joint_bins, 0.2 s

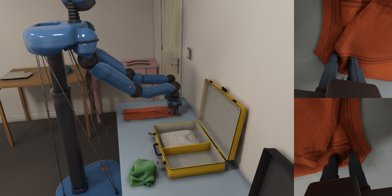R joints -17 42 46 4 -86 -65, 645 -33 17, 1 7 -100, 99 -15 0, 22. L joints -10 44 43 4 -87 -89, 660 95 17, -1 -7 -100, -99 15 0, 22. Torso joints 646. Base. Camera 100 -1505 831, 21 89 -40, 97 -24 -4

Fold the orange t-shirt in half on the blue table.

127 125 134 128 126 129 53 128 125 134 127 126 128 52 128 128 128 128
